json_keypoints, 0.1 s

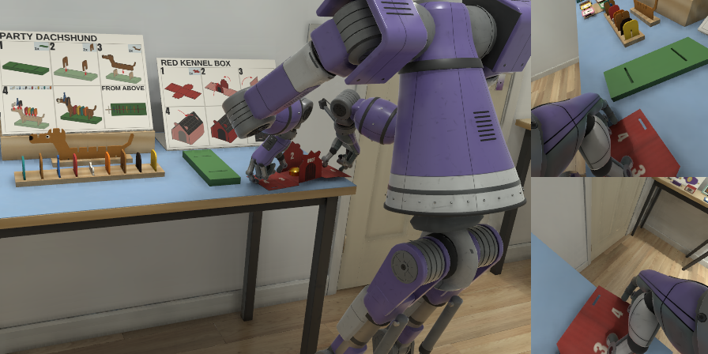R 463 -156 14, 16 34 -93, 8 -94 -33, 40, tips 15 9 116, 15 84 116, 6 43 74, -10 40 66. L 458 83 17, 17 -33 -93, -4 -94 33, 40, tips 15 -9 115, 15 -84 116, 6 -44 74, -10 -41 66. Base. Camera -802 951 578, 78 -53 -34, -53 -84 9
{"right": {"points": [444.0, -196.6, 125.5, 460.3, -127.6, 24.2, 465.0, -183.6, 4.3], "thumb": [14.8, 9.2, 115.6], "index": [14.8, 84.4, 116.5], "middle": [6.0, 43.3, 74.4], "ring": [-9.8, 40.1, 66.2]}, "left": {"points": [437.0, 122.8, 128.3, 456.7, 54.8, 26.9, 458.9, 110.9, 7.1], "thumb": [15.3, -9.3, 115.3], "index": [15.2, -83.9, 116.0], "middle": [6.5, -43.9, 74.4], "ring": [-10.3, -40.5, 65.9]}, "base": [0.0, 0.0, 0.000]}

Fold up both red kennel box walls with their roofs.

{"right": {"points": [444.3, -195.6, 124.8, 460.5, -127.3, 23.3, 465.0, -181.2, 4.0], "thumb": [14.8, 8.8, 115.7], "index": [15.8, 79.6, 115.5], "middle": [6.0, 43.3, 74.7], "ring": [-9.6, 40.1, 66.4]}, "left": {"points": [437.1, 121.7, 126.9, 456.7, 53.9, 25.7, 459.0, 107.8, 6.3], "thumb": [15.3, -8.8, 115.6], "index": [15.7, -79.2, 116.1], "middle": [6.5, -43.9, 74.5], "ring": [-10.3, -40.2, 65.3]}, "base": [0.0, 0.1, 0.000]}
